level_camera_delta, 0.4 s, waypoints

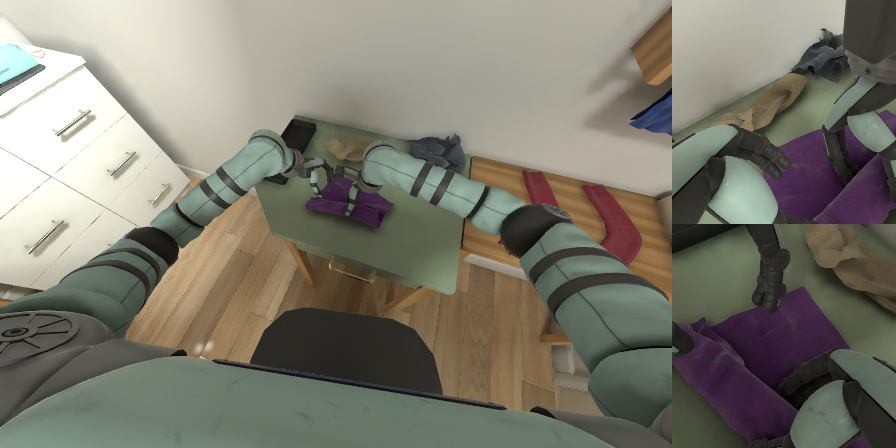R 27 548 340, -35 82 -45, 11 51 85, 36, tips 13 11 104, 18 59 106, 3 59 105. L -37 497 380, 34 91 -25, -44 -9 -90, 51, tips 13 -8 105, 18 -71 105, 3 -71 105. Base. Camera 1332, -2 88 47, 100 2 0

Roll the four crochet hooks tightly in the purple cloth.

R500497500474500508490t500507499i499496499m500496499 L500500500500500500499t500500500i500500500m500500500
